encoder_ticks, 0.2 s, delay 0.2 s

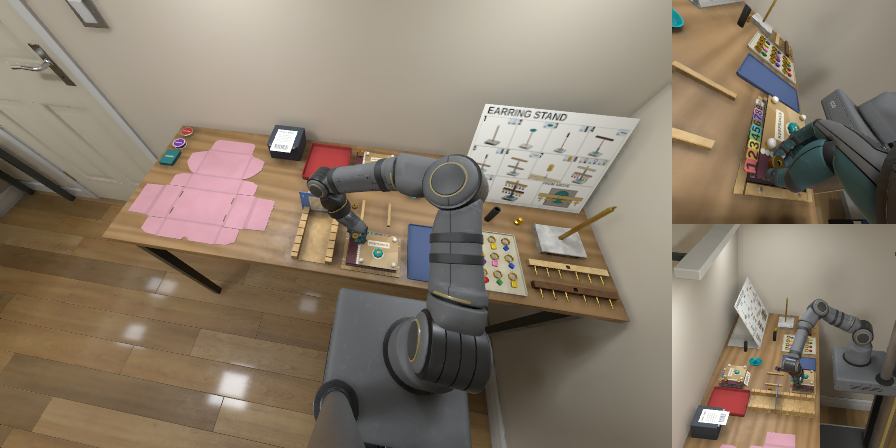R joints 4 61 56 97 -52 93 -169, 358 168 42, 0 0 -100, -46 -89 0, 13, tips 13 26 105, 18 53 106, 3 51 105. Torso joints 553. Base. Head 9 60. Camera 6 170 708, 50 8 -86, 16 -99 0
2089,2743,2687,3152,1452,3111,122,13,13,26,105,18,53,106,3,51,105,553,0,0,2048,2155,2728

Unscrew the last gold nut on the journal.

2153,2761,2667,3082,1646,3056,380,18,13,24,105,18,55,106,3,54,105,553,0,0,2048,2155,2727
